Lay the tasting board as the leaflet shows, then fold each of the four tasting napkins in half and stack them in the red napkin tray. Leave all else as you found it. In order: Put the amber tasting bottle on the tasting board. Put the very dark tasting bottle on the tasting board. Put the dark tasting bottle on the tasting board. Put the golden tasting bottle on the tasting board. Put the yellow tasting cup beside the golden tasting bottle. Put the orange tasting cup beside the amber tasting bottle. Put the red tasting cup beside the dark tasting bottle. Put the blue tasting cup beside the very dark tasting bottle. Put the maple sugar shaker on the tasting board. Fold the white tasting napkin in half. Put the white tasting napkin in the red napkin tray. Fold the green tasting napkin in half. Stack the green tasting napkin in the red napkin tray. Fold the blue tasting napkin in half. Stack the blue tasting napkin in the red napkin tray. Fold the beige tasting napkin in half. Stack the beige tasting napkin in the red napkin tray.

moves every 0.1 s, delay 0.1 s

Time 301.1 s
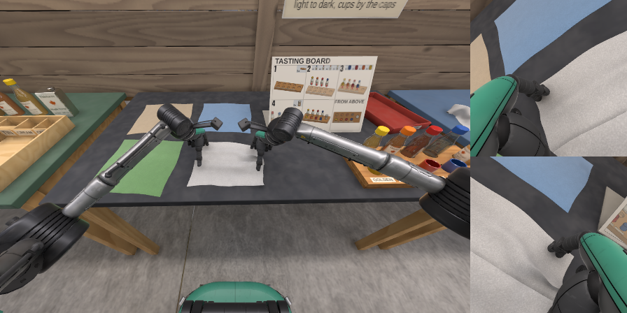C547 R518610352485598489497510599096t515488623i524606624m506606626r490540566l479539560e596564282 L467611357505599489497489401096t515512623i524394624m506394625r490460567l479461560e409583276 E500538

hold
hold
hold
L500500500
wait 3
R500502500 L500501500
R500503500 L500503500
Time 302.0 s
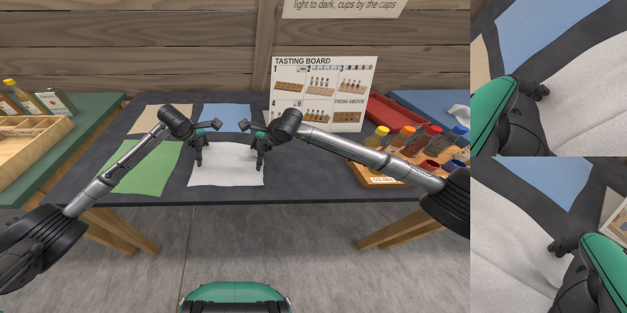C547 R518610352484598490497510599096t515488623i524606624m506606626r490540566l479539560e596564282 L468611357505599490497490401096t515512623i524394624m506394625r490460567l479461560e409583276 E500538

R500504500 L500504500
R500503500 L500504500
R500503504 L500503502
R500503508 L500503505m500499500
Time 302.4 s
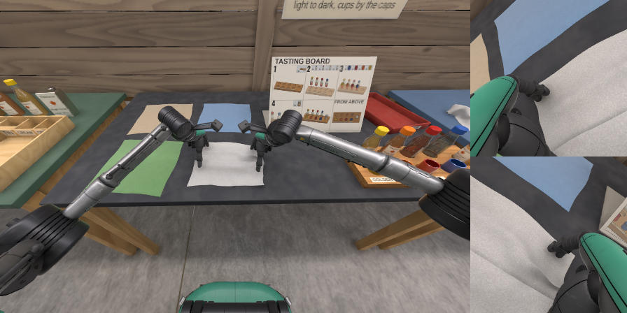C547 R518611352484598490497509600096t515488623i524606624m506606625r490540566l479539560e595564282 L467612357505599490497490401096t515512623i524394624m506394625r490460567l479461560e409583276 E500538

R500503511 L500503508
R500503512 L500503508
R500503512m500507499 L500503508m500494500
R500503512m500508499 L500503508m500493500
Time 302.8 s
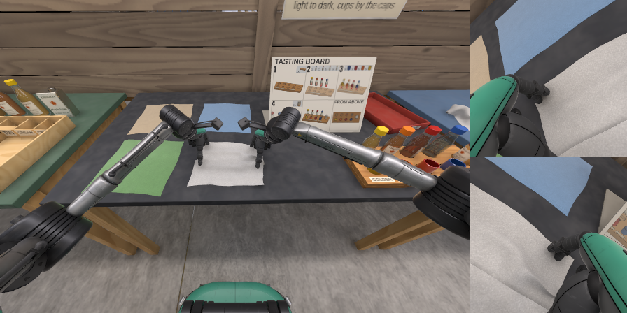C547 R518611357485598490497509600096t515488623i524606624m507601626r490540566l479539560e594564284 L468612360505599490497491400096t515512623i524394624m506398625r490460567l479461560e410583278 E500538

R500503512m500510499 L499503509m500492500
R500503512m499511499 L499503509m500491499
R500503513 L500503508
R501503513m499510498 L500503508m499491499
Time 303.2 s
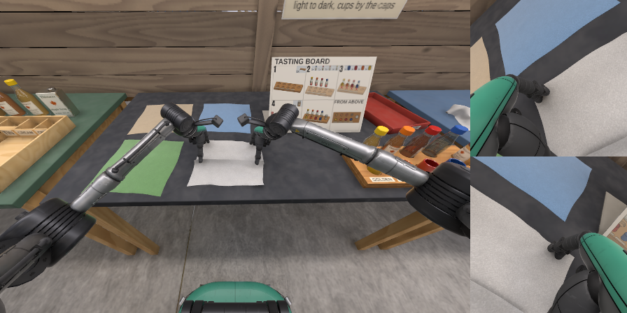C547 R518611361484598490497509600096t515488623i524606624m507604626r490540566l479539560e591564286 L467612363505599491497491400096t515512623i524394624m507396626r490460567l479461560e412582279 E500538

R501503512m499510498 L500503509m499492499
R501503512 L499503508
R500502512 L499503508
R500502512m499505499 L499503508
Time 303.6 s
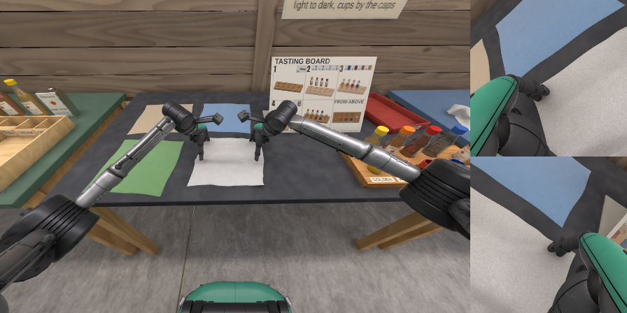C547 R518611365484598490497509600096t515488623i524606624m506609625r490540566l479539560e589563287 L468612366505599490497491400096t515512623i524394624m506393625r490460567l479461560e413581280 E500538

R500503512 L500503509m500494499
R500503511m500503500 L500503508
R501502507m500503500
hold
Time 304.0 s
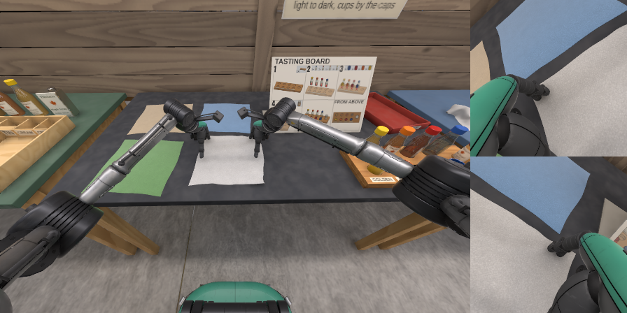C547 R518611369484598490497509600096t515488623i524606624m506608625r490540566l479539560e587563289 L468612369505599490497491400096t515512623i524394624m506392625r490460567l479461560e415581282 E500538

hold
Rm500503500 Lm500496499
hold
Lm500497500
hold
R500503501m499503500
Lm500497500
R500502501m499502500 L500502501m500498500
R500500501 L500499501
R500497501 L499497501
R501498497504500500500 L499497498504500500500
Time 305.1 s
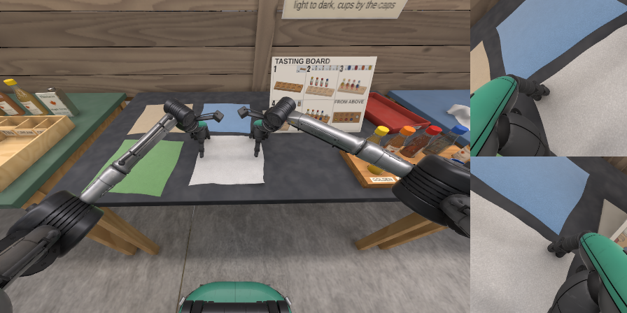C547 R518611370485598490497509600096t515488623i524606624m506607625r490540566l479539560e586563289 L468612368505599490497490401096t515512623i524394624m506392625r490460567l479461560e415580282 E500538

R501500493510500500500m500500499 L498498494510500500500m500502500
R501502490512500500500m500498500 L498500490513500499500m500503500
R500501490512500500500 L498500491512500499500
R500503494508500500500 L499503495507500499500
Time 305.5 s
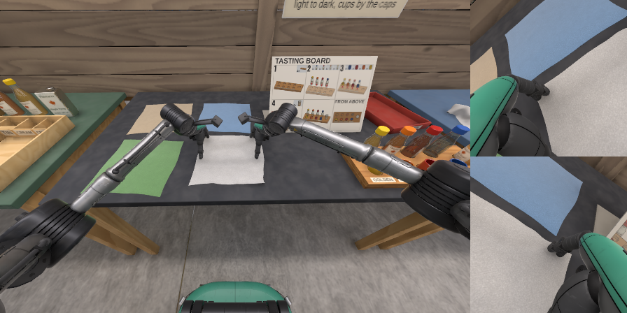C547 R519611368485599501497498600096t515488623i524606624m506608625r490540566l479539560e591564285 L467611367505600502497502400096t515512623i524394624m506392625r490460567l479461560e411583277 E500538

R500504498m501499500 L500504498
R500505500 L500504500
R500505500 L500504500
R500504500 L500504500
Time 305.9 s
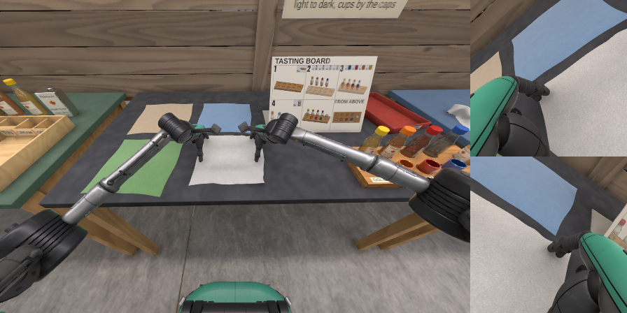C547 R519612366485598508497491600096t515488623i524606624m506607625r490540566l479539560e593565283 L467613366506599508497508400096t515512623i524394624m506393625r490460567l479461560e409585274 E500538

R500505500 L500505500
R500506502t501501500 L500505502
R500505504 L500505504
R500505505 L500504505t501499501
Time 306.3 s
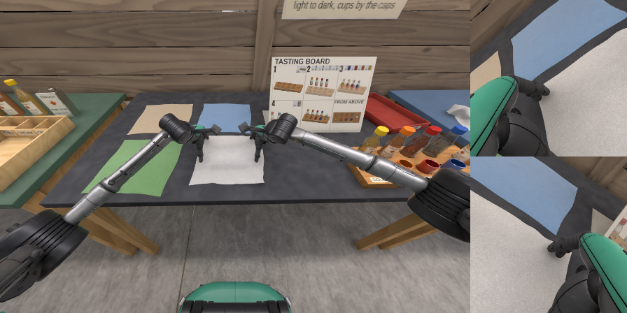C547 R519612367485598508497492600096t515487622i524606624m507606625r490540566l479539560e592566284 L467613366506600508497508400096t515513622i524394624m506393625r490460567l479461560e409585274 E500538

R500504506 L500504505t501497501
R500504507t500504501 L500504506
R500504507t500506501 L500503507t501493502
R500504507t500507502 L500503507t501491503
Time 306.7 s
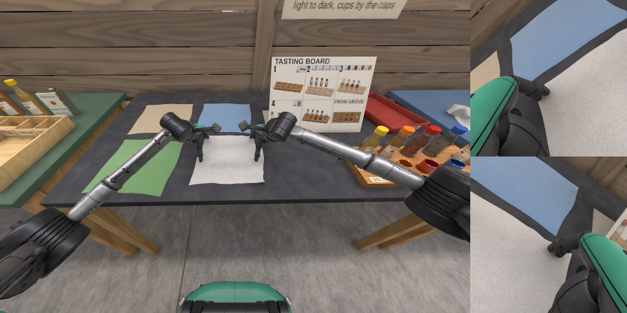C547 R519613369485599507497492600096t516484621i524606624m507606625r490540566l479539560e591565285 L467614368506600507497507400096t515518621i524394624m506393625r490460567l479461560e410584276 E500538

R500504507t500508502 L500503507t500491503
R500504507t499510503 L499503507t500491503
R500504507 L499503507t500490503
R501504508 L500503507t500488504
